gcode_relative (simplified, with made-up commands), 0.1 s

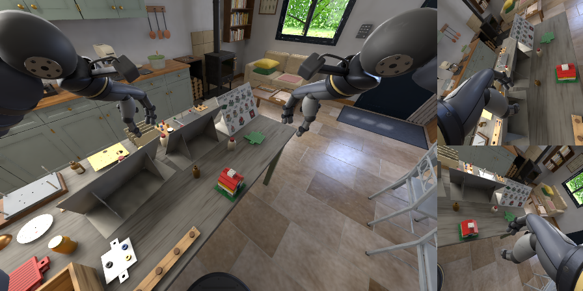R 460 -204 483, -1 0 -100, 99 14 0, 43, tips 15 18 124, 24 76 126, 6 76 126, -10 40 66, -22 39 60. L 458 203 481, 0 -1 -100, -99 15 0, 44, tips 15 -17 124, 24 -76 125, 7 -76 125, -10 -40 66, -21 -39 59. Base. Head 0 43. Camera 132 1 712, 73 0 -68, 0 -100 0

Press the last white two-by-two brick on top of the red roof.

T1 G91 G1 X0.0 Y0.0 Z0.0 A0.0 B0.0 C0.0 S43.0
T2 G91 G1 X0.0 Y0.0 Z0.0 A0.0 B0.0 C0.0 S43.4
